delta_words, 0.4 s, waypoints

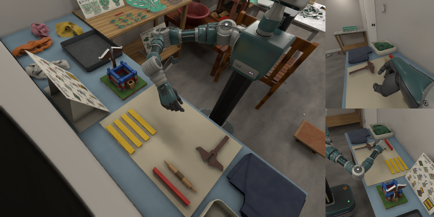R 125 633 458, 64 77 -5, 5 -10 -99, 17, tips 15 24 124, 16 69 126, 7 44 74, -10 40 66, -22 39 60. Base. Camera 835, 5 82 57, 100 -6 0

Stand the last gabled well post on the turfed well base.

R right 115 down 65 near 73 tipnear 1 ccw 22 tipleft 8 open 1t500500500i500499500m500500500r500500499l501500500 B500500500
